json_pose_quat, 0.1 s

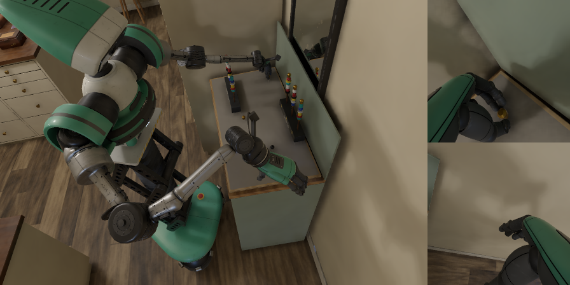R 578 -173 1158, 0 0 -100, 100 0 0, 96, tips 15 -12 123, 21 106 124, 4 106 125, -13 107 122, -28 104 102. L 450 688 831, 18 0 -98, 2 -100 1, 20, tips 15 -30 125, 24 -66 125, 6 -65 125, -10 -40 66, -22 -39 60. Base. Camera 580 -575 1865, -25 57 -78, 96 23 -14
{"right": {"position": [0.578, -0.173, 1.158], "rotation": [0.000, -0.707, -0.707, 0.000], "gripper": 0.096, "thumb": [0.015, -0.012, 0.123], "index": [0.021, 0.106, 0.124], "middle": [0.004, 0.106, 0.125], "ring": [-0.013, 0.107, 0.122], "little": [-0.028, 0.104, 0.102]}, "left": {"position": [0.450, 0.688, 0.831], "rotation": [0.002, 0.996, 0.009, 0.092], "gripper": 0.020, "thumb": [0.015, -0.030, 0.125], "index": [0.024, -0.066, 0.125], "middle": [0.006, -0.065, 0.125], "ring": [-0.010, -0.040, 0.066], "little": [-0.022, -0.039, 0.060]}, "base": [0.000, 0.000, 0.000]}

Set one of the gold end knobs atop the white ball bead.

{"left": {"position": [0.450, 0.688, 0.832], "rotation": [-0.001, 0.996, 0.005, 0.088], "gripper": 0.012, "thumb": [0.015, -0.035, 0.125], "index": [0.024, -0.061, 0.125], "middle": [0.006, -0.060, 0.125], "little": [-0.021, -0.039, 0.060]}}
